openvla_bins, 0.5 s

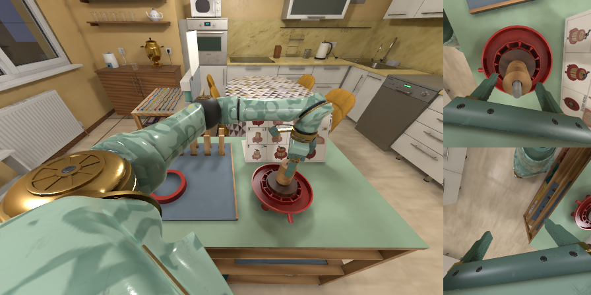R 413 201 50, 0 77 64, -65 -49 59, 110. L 242 61 528, 0 77 64, 39 -59 71, 79. Base. Head 50 40. Camera 564, 0 -77 -64

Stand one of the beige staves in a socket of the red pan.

128 128 128 128 128 128 255 80 84 153 128 112 114 91 128 128 128 128 128
